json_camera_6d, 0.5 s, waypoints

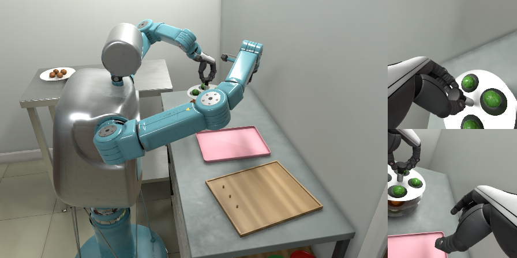R 189 -162 1293, -17 78 60, 43 -49 76, 37, tips 15 11 125, 15 82 125, 6 43 74. L 58 -223 1467, 1 84 54, -77 35 -54, 23, tips 16 -28 124, 21 -66 125, 4 -66 125. Base. Camera 793, -2 -84 -54
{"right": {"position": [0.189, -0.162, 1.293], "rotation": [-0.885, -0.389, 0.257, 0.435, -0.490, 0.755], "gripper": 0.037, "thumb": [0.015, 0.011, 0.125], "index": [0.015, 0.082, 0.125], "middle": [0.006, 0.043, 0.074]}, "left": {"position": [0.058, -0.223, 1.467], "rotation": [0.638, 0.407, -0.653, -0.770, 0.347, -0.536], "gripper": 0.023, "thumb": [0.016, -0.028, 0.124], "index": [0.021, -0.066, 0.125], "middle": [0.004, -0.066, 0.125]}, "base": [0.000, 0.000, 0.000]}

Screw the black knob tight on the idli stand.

{"right": {"position": [0.189, -0.163, 1.294], "rotation": [-0.882, -0.394, 0.257, 0.439, -0.491, 0.753], "gripper": 0.037, "thumb": [0.015, 0.011, 0.125], "index": [0.015, 0.082, 0.125], "middle": [0.006, 0.044, 0.074]}, "left": {"position": [0.056, -0.223, 1.467], "rotation": [-0.344, 0.509, -0.789, -0.939, -0.173, 0.298], "gripper": 0.009, "thumb": [0.015, -0.041, 0.120], "index": [0.021, -0.058, 0.123], "middle": [0.005, -0.060, 0.123]}, "base": [0.000, 0.000, 0.000]}
